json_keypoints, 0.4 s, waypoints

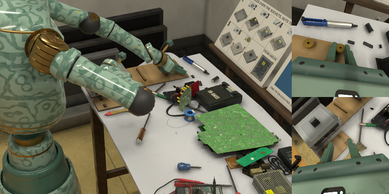R 395 -3 118, 44 57 -69, 79 -61 1, 40. L 743 120 24, 80 -4 -60, -5 -100 0, 23. Base. Camera -199 -1526 1159, 35 75 -56, 91 -42 0
{"right": {"points": [341.8, -71.2, 201.3, 371.0, 15.6, 118.1, 418.7, -20.9, 118.5]}, "left": {"points": [646.7, 124.8, 95.9, 741.7, 98.4, 24.2, 744.0, 141.5, 24.3]}, "base": [0.0, 0.0, 0.000]}

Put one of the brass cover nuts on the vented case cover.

{"right": {"points": [341.8, -71.2, 201.4, 371.0, 15.6, 118.2, 418.7, -20.9, 118.6]}, "left": {"points": [619.1, 123.7, 149.0, 714.8, 108.9, 77.5, 715.8, 128.9, 77.5]}, "base": [0.0, 0.2, 0.000]}
